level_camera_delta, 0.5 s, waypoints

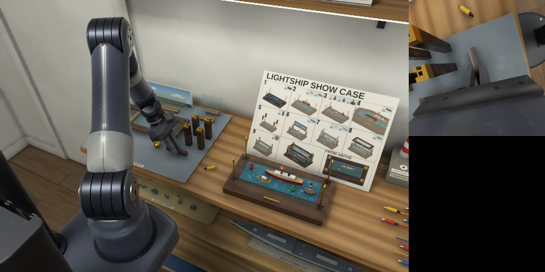R -157 840 901, 38 90 -21, -48 0 -88, 13. Base. Camera 877, -4 66 75, 100 6 0

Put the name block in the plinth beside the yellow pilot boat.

R518403485495481509487 B500500501
